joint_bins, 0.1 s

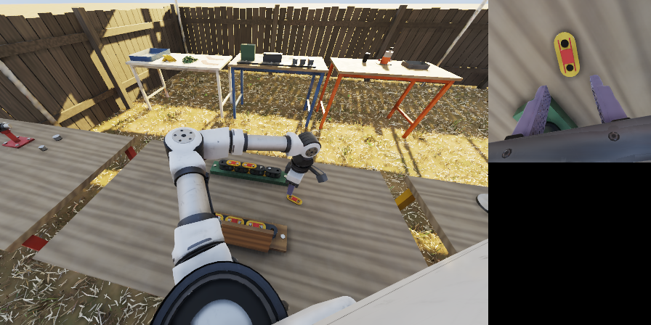R joints -9 97 97 110 85 81 41, 569 -338 72, 0 -1 -100, -63 78 0, 50. Torso joints 674. Base. Camera 247 -25 618, 67 -22 -71, -31 -95 0

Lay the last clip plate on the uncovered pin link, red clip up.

131 127 129 129 129 127 125 116 128 128 128 128
